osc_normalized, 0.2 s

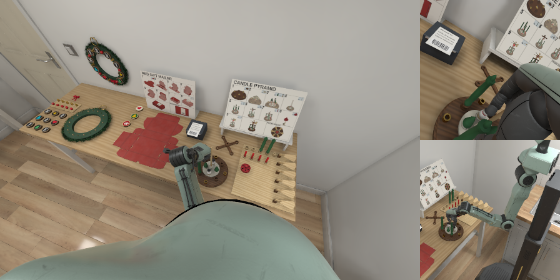R 491 206 182, 0 0 -100, 96 -27 0, 19, tips 19 29 148, 20 82 150, 8 52 85, -13 48 77. Base. Camera 100 22 936, 57 18 -80, 30 -95 0

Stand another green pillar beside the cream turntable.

[0.001, 0.000, 0.112, 0.000, 0.000, 0.000, 0.71, 0.000, 0.000, 0.000, 0.000, 0.000, 0.000, 0.000, 0.004, 0.014, 0.000, -0.002, 0.010, 0.000, 0.000, 0.000]
